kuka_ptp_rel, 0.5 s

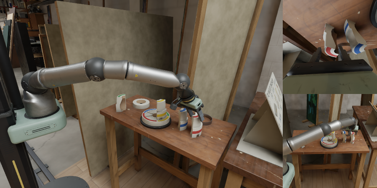R joints 58 72 44 44 -34 47 -28, 666 -518 107, 48 -12 -87, 10 99 -8, 58. Torso joints 519. Base. Camera 27 -936 502, 54 76 -36, 81 -58 0

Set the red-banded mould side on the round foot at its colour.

PTP_REL {A1 -0.21, A2 1.20, A3 -0.23, A4 -0.58, A5 0.05, A6 -0.40, A7 -0.66}
